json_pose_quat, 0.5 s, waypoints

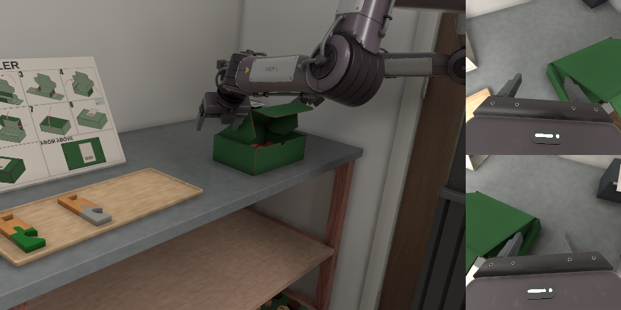R 491 -198 123, 60 33 -73, 49 -87 1, 89. L 499 118 122, 58 -36 -73, -52 -85 0, 89. Base. Camera -251 943 422, 61 -73 -32, -75 -66 8
{"right": {"position": [0.491, -0.198, 0.123], "rotation": [0.090, -0.899, -0.238, -0.355], "gripper": 0.089}, "left": {"position": [0.499, 0.118, 0.122], "rotation": [0.099, 0.895, -0.253, 0.355], "gripper": 0.089}, "base": [0.000, 0.000, 0.000]}

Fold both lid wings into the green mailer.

{"right": {"position": [0.490, -0.191, 0.099], "rotation": [0.084, -0.914, -0.301, -0.260], "gripper": 0.090}, "left": {"position": [0.497, 0.108, 0.098], "rotation": [0.092, 0.907, -0.320, 0.259], "gripper": 0.090}, "base": [0.000, -0.001, 0.000]}
